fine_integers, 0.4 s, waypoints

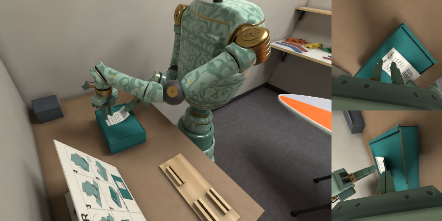R 451 5 888, 78 10 -62, -61 -9 -79, 0. L 545 20 889, 0 0 -100, -79 -61 0, 22. Base. Camera 585 665 1422, -36 -69 -62, -91 40 8
45068,491,88761,-17767,15449,-7621,20,54475,1979,88918,-28197,13800,-61,2233,0,0,0

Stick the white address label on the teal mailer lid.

45080,470,88775,-17769,15452,-7625,101,54092,1841,87347,-28194,13806,-62,2233,3,-6,-3
